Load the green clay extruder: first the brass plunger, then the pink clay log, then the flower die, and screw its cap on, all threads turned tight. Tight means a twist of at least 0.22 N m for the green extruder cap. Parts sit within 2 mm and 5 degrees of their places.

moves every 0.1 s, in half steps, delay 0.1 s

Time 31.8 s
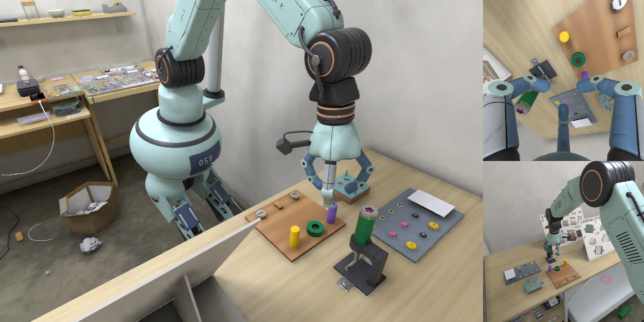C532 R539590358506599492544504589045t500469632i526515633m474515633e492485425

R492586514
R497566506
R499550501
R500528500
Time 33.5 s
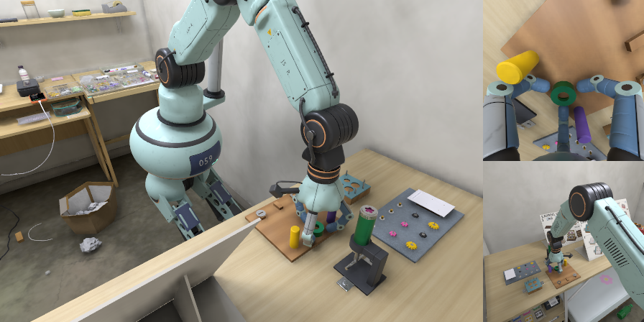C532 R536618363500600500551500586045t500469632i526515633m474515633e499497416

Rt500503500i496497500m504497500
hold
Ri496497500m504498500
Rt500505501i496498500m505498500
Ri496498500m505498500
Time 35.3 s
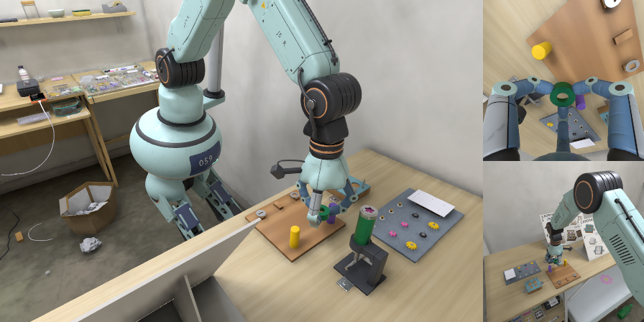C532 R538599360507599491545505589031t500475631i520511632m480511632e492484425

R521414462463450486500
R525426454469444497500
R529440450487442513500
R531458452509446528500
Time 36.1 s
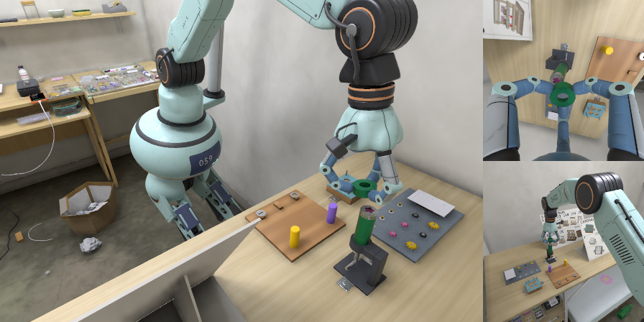C532 R549576342505600495472506596031t500475631i520511632m480511632e498498414

R507514490506496506500
hold
R500502500500500500500
R500500500
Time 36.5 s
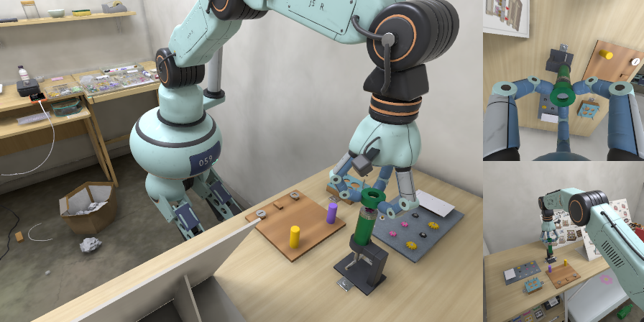C532 R550578340501600499468501595031t500475631i520511632m480511632e500503411

hold
hold
R500502500
R500508500
R499512501
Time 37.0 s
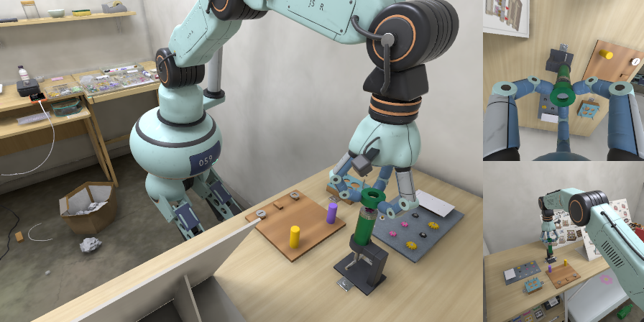C532 R550578340502600499468501595031t500475631i520511632m480511632e500504411

R499512501
R499510501
R500510500
R500510500
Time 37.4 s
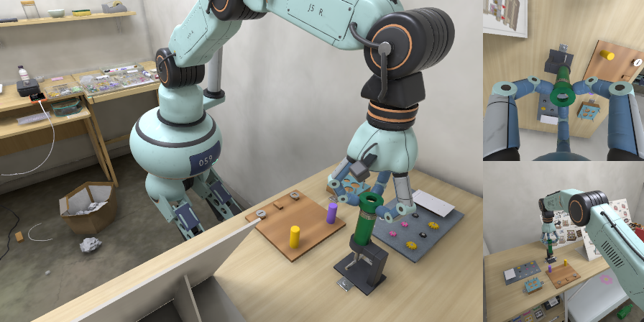C532 R550580340501600499468501595031t500475631i520511632m480511632e500504411

R500510500
R500510500
R500512500
R500508500
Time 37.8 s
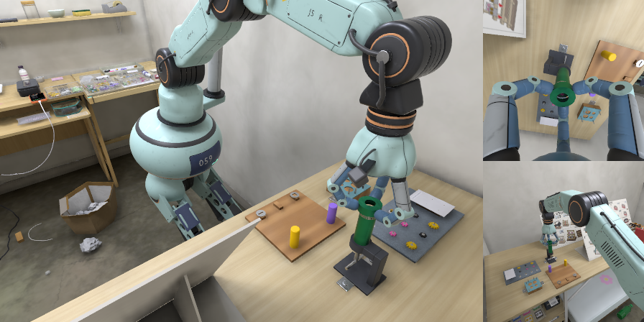C532 R550583340502600499468501595031t500475631i520511632m480511632e500504411

hold
hold
R500500500500548500500t500509496i489493494m511495495
R500500500500598500500t500512494i485490490m515493491
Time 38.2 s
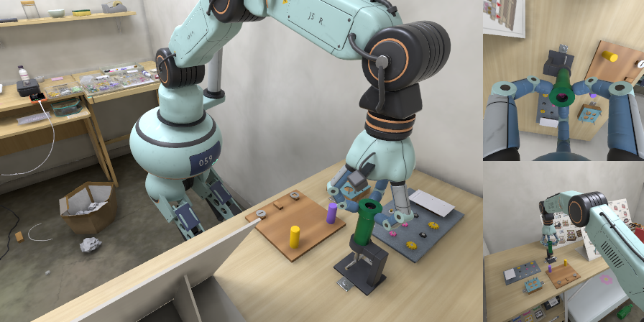C532 R550584340501600499472501596031t500474632i520511631m481512631e500505410

R500498500501616499500m515492491
R499498499501616499500t500513493i484491490m515491491
R497498500501616499500
R497496500501618499500
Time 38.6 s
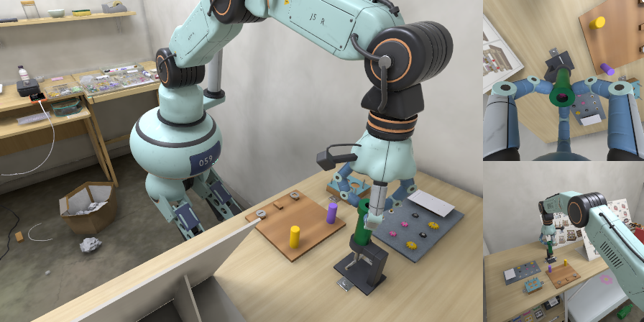C532 R550584340501600499555500583031t500475632i520511631m481512632e500505410

R497496500503616500500m515490490
R497496500501618499500
R497496500500620500500
R496496501500618500500
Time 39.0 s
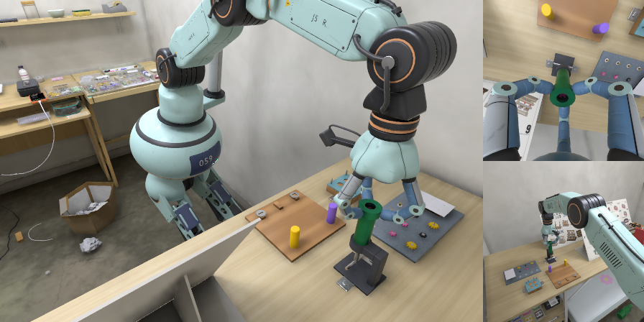C532 R550584340500600500599500510031t500475632i519511632m481512632e501506410

R496496501501618499500
R497496503500618497500
R497496503499616499500
R497496503500618500500i484489488
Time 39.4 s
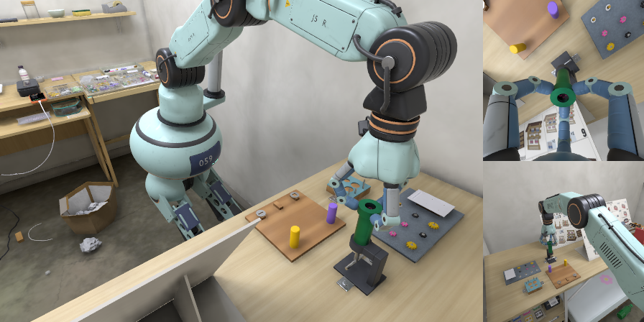C532 R550584339500600500571500429031t500476632i520512632m481513632e501506410

R499496504501616499500
R499496504500616497500
R499496504499618499500
R500496503500616500500
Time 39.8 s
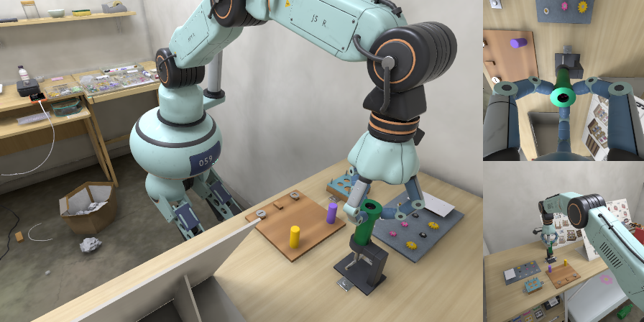C532 R550584339500600500501500400031t500476632i520512632m481513632e501506410

R500496503500618497500m514488490
R500496503499618499500
R500496503499616499500
R501496501499614499500
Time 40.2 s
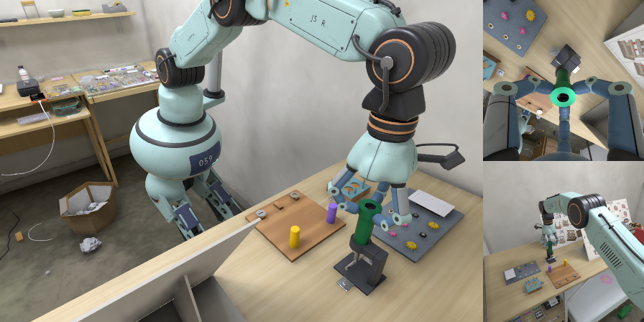C532 R550584339499600500416500445031t500475632i520511632m482513632e501506410

R501496501499616499500
R501496501499616499500
R501496501499616499500
R501496501500608500500t500509495i487492491m510491493
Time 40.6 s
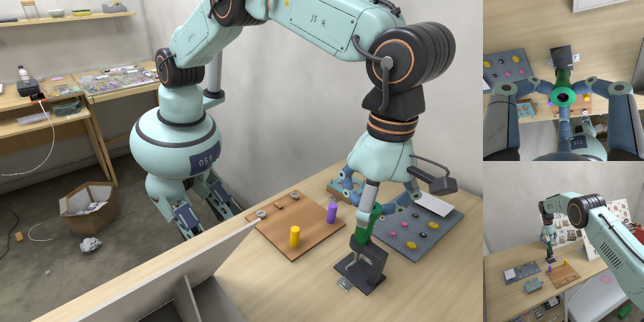C532 R550584340500600500404500529031t500475632i520511632m481512632e501506410

R501496501500568500500t500503498i495497497m504497498
R500496500500526500500t500499500i501500500m499501500
Rt500497500i502501500m498502500
Rt500496500i503502500m496502500
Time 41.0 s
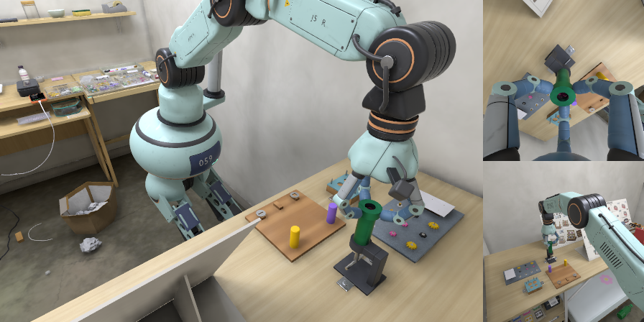C532 R550584340500600501425500566034t500473632i522512633m480513633e501506410

R500500500
Rt500499500
Ri501501500m498501500
Ri501501500m498500500
R500500500500474500500
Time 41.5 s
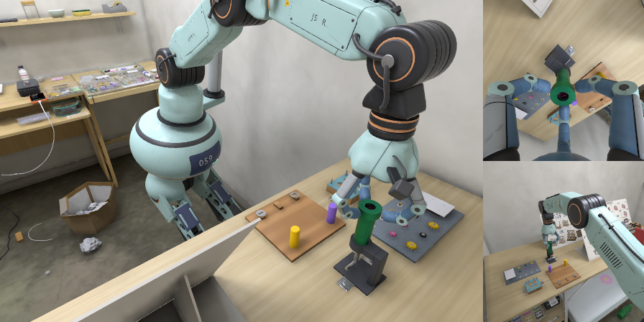C532 R550583340500600500424500566041t500471632i524514633m477515632e501506410

R500500500500428500500
R500500500500394500500
R500500500500382500500
R500500500499382501500
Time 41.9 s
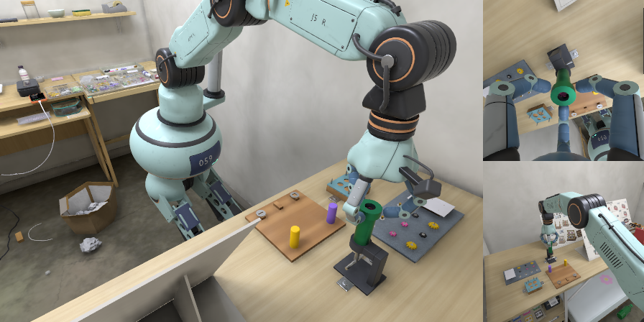C532 R550583340500600500401500513042t500471632i525514633m475515633e501506410

R500500500499384501500
R500500500500382500500
R500500500501382501500
R500500500501384501500
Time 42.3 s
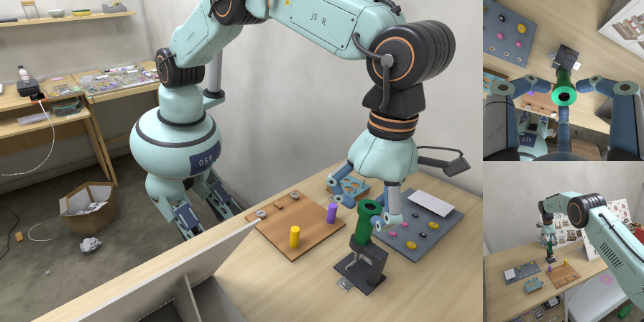C532 R550583340500600500427500431042t500471632i525514633m475515633e501506410

R500502500501384501500
R500500500500384500500
R500500500500382500500
R500500500500386500500
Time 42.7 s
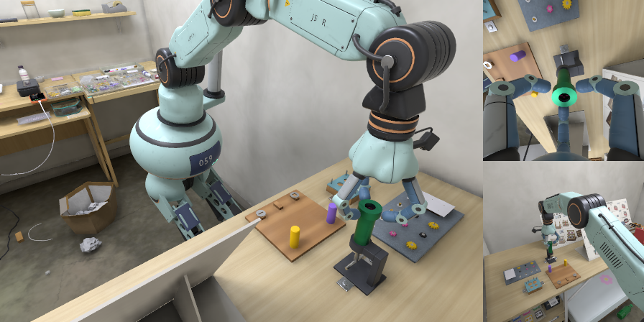C532 R550583340500600500507500400042t500471632i525514633m475515633e501506410

R500500500500384503500
R500500500500382503500
R500500500500382500500
R500500500500382500500
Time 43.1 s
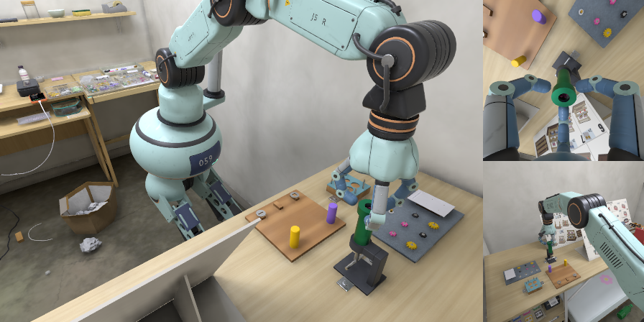C532 R550584340500600500581500442042t500471632i525514633m475515633e501506410

R500500500500384503500
R500500500500384503500
R500500500500382500500
R500500500500382500500
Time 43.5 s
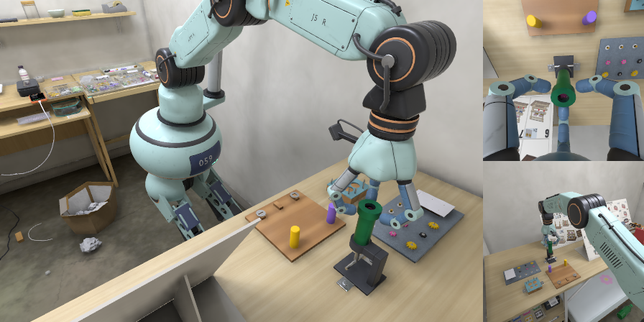C532 R550584340500600500597500526042t500471632i525514633m475515633e501506410

R500500500501382501500
R500500500500382503500
R500500500499384501500
R500500500500382500500t500506500i495498500m504497500
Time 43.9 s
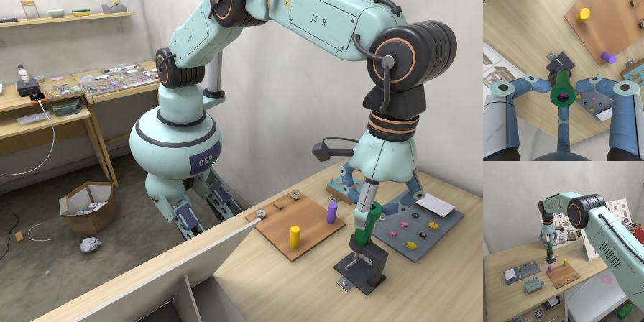C532 R550584340500600500541500591042t500471632i525514633m475515633e501506410

R500500500500382500500
R500500500500410500500i495497500m504497500
R500500500500458500500t500498500i496497500m502499500
R500500500500490500500t500501499i496497498m504498498
